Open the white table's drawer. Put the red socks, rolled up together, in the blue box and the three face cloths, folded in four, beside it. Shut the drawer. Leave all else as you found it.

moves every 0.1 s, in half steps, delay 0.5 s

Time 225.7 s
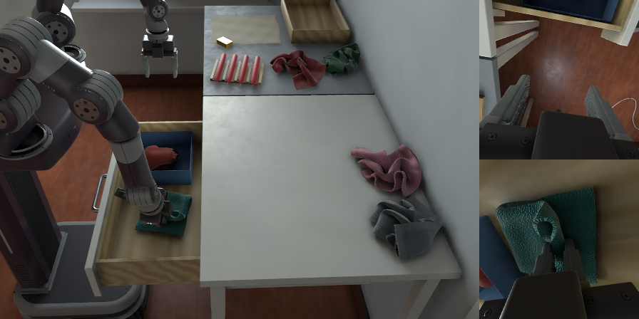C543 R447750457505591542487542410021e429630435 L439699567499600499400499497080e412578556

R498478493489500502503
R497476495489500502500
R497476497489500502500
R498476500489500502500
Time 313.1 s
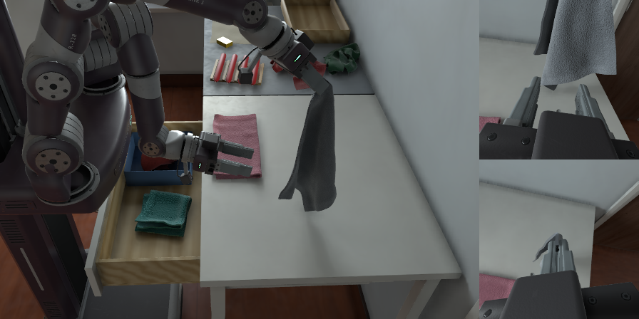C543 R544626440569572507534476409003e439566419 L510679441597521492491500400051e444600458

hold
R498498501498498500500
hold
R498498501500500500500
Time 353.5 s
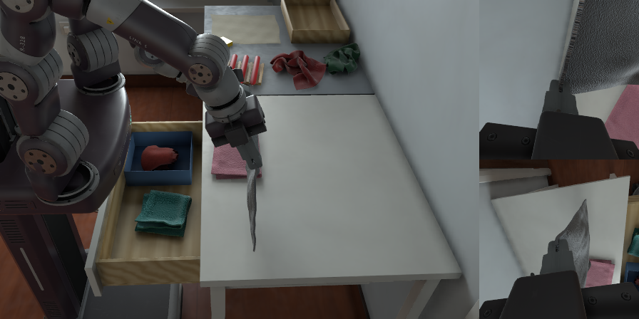C543 R510643401537593501407537495003e425563410 L507644460588546504454589498003e423565490

R458500494501500506500 L457500498
R458500494500500508500 L459500499501498502500
R460502495500500508500 L464502498
R466506494500500508500 L469504499
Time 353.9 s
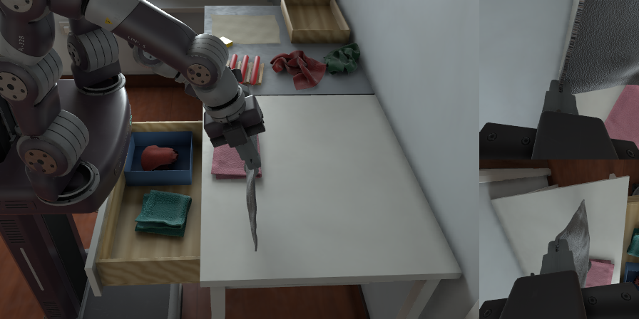C543 R509643401537593501407537495003e424563410 L505644460589546504454589498003e423565490

R472506496500500508500e492494500 L473504500
R478506499498498508500e496492499 L477504501
R482508500498498508500e500496500 L482506500
R486514499499500506500e502500499 L485514501
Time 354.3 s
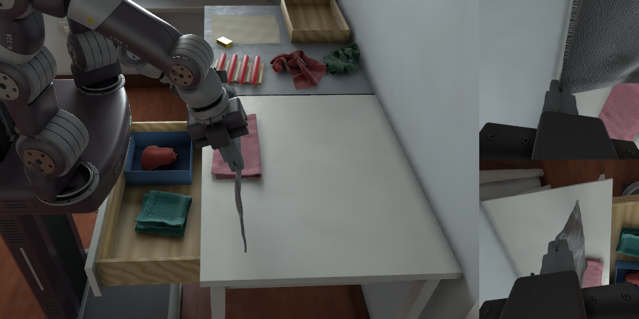C543 R499644400533595502406533495003e418562410 L496644459588547505453588498003e418564492

R488520499499500506500e507500497 L489520502500500502500
R492520500499500504500e509500498 L494520501
R498516500e509502498 L496518501501500502500
R500508500e505502497
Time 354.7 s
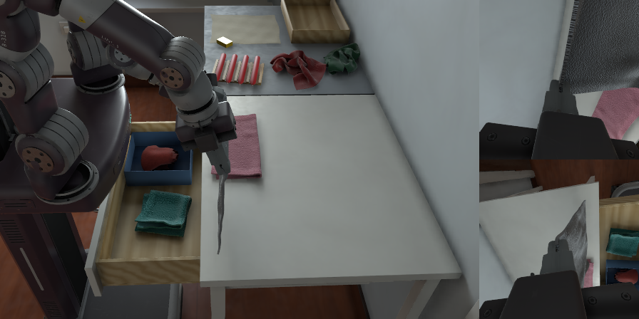C543 R495645399528596502404528494003e417561411 L491645459588547505453588498003e417563492

Re502500499 L500504502500500502500
R498498501
hold
hold
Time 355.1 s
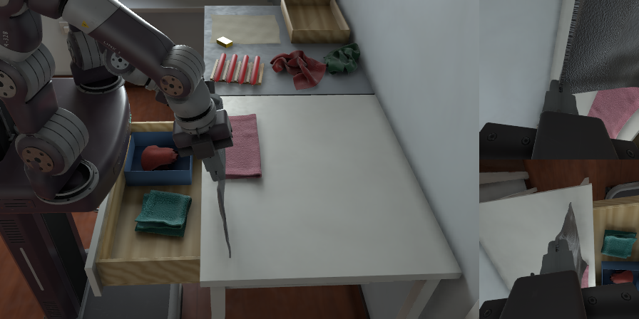C543 R493650399525597502403525494003e418561410 L489649459588548505452588498003e418564489

hold
R500500500
hold
R500498500
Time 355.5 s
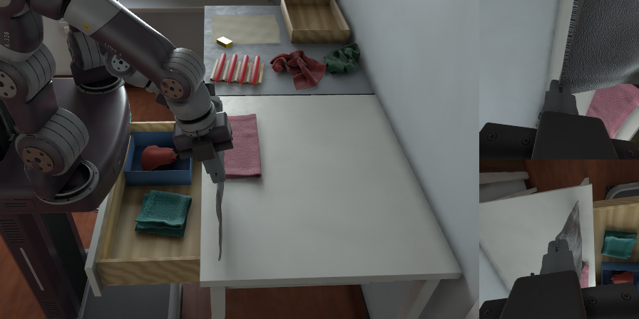C543 R493650399525597502403525494003e419561410 L489650459587549505451587498003e419565488

R500498500
hold
hold
hold
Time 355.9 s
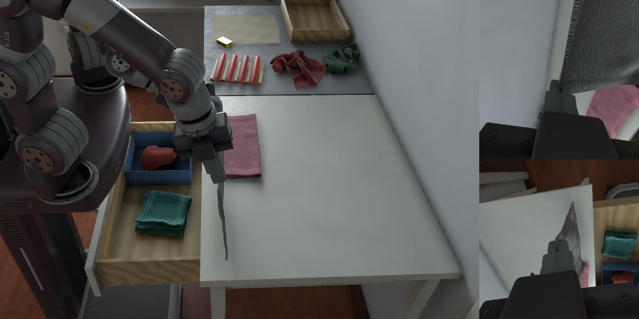C543 R493651399525597502403525494003e419561410 L489650459587549505451587498003e419565488

hold
hold
hold
hold
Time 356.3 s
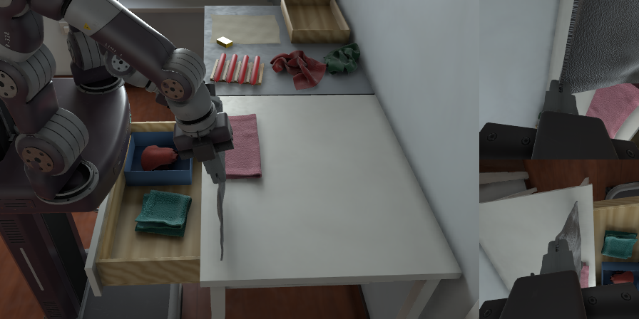C543 R493651399525597502403525494003e419561410 L489650459587549505451587498003e419565488

R506506499500500502500 L505504503
R514514501 L514512503500500502500
R522522501 L524522504499500504500
R529526501 L530528505501498506500
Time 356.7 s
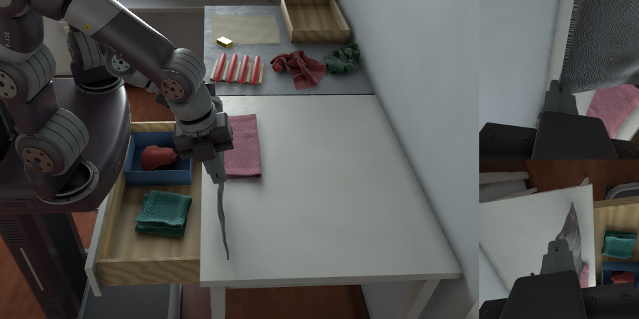C543 R493651399525597502403525494003e419561410 L489650459587549505451587498003e419565488

R534532502500502500500 L534532506501498506500
R536534502 L536534504499500506500
R537534500 L536534504
R537534500499500498500 L536534504499500504500
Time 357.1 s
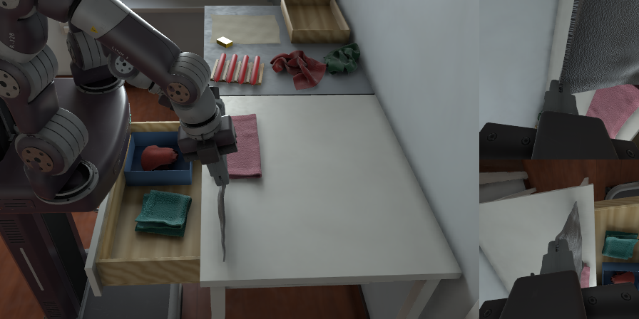C543 R495653399524597502403524494003e422562410 L491652459587550504450587497003e420565487

R536534502499500496500 L536534504501500504500
R536534502499500496500 L536534504501500504500
R536534502499500496500 L536536506499500504500
R536534502499500496500 L536536506499500504500
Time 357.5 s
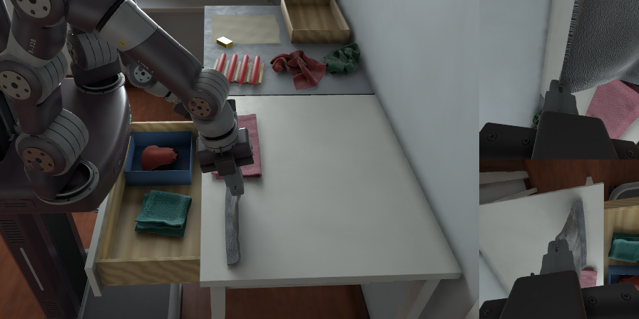C543 R504661399523597502403524495003e434565408 L500660459584553505447585497003e429569482

R536534502499502496500 L536534504499500504500
R537534500499502496500 L534534504499500506500
R537534500499500496500 L534534506
R534532502 L536532506499500504500
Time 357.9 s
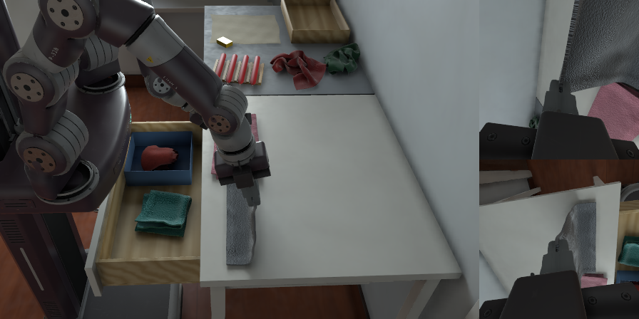C543 R511668399525597502403525495003e442568407 L508667460583556505444583497003e435573479

R533530501499500496500 L534532506499498504500
R531528501 L530528505499498504500
R525522500 L522522503
R516516500499500498500 L516516504501500502500
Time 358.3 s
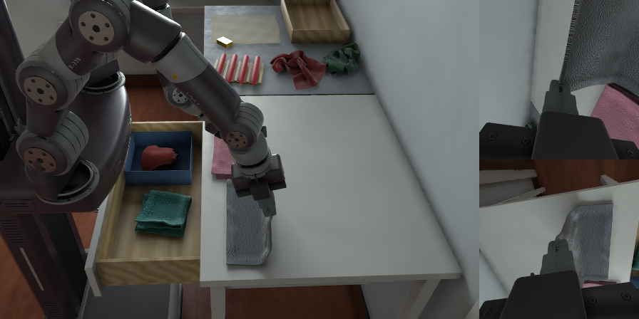C543 R519676400527596502404527496003e451573406 L516675460581559504441581497003e444579477

R508506500 L507508504
hold
hold
hold
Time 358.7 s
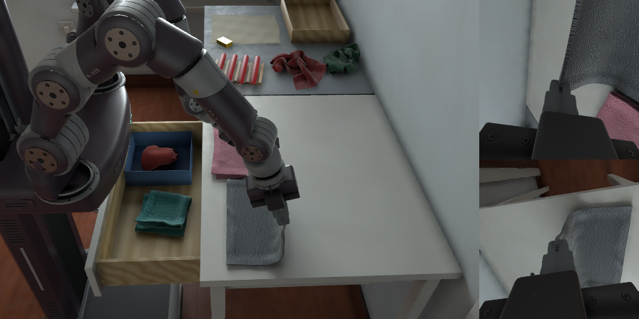C543 R527683400529596502404529495003e459578405 L524682461579561504439579496003e451585476

hold
hold
R493504503498502500500 L495506505500500500500
R488514506498504500500 L492516506498502501500
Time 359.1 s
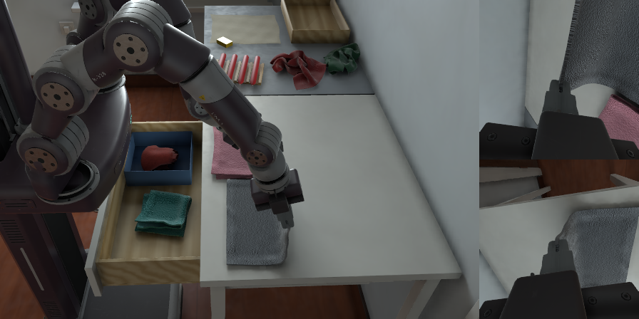C543 R528685400530595502405530495003e462581405 L525684461579561505439579497003e454587475

R482520506500506500500 L488522506498504501500
R474526504500506502500 L483526504500504502500
R467526502 L474528504499504504500
R463526502499502504500 L467528502
R459526501 L461526501500500502500
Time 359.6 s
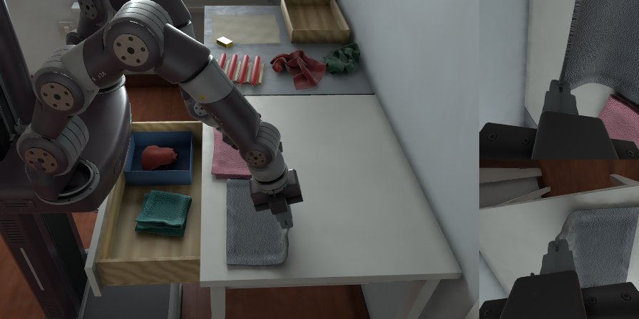C543 R528686401530595501405530496003e462581405 L525685461579562504438579497003e454587475

R457524500499500504500 L457524500501500502500
R457524500499500506500 L457526500501500504500
R461528501499500506500 L459526501
R463530500499500506500 L461530501501500506500
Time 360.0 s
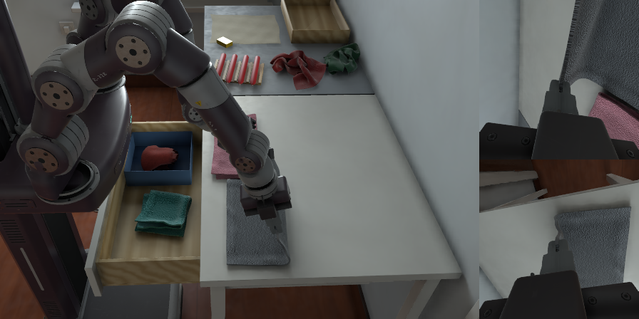C543 R522692401529596501404529498003e462582406 L521691461578563501437578498003e456590474

R463530500501500506500 L463532502501500506500
R463532500 L465532502499500506500
R465534500499500504500 L467532500499500506500
R467534500499500504500 L467534500501500506500
